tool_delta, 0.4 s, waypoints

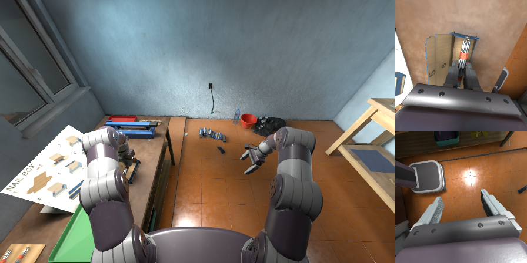R 282 729 472, -42 91 -1, -3 0 100, 88. L -429 750 501, -10 99 2, 99 10 -8, 18. Base. Camera 846, 0 69 72, 100 0 0

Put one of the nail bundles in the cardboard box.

R500500500500500500500 L488496550501500500493 B500500500
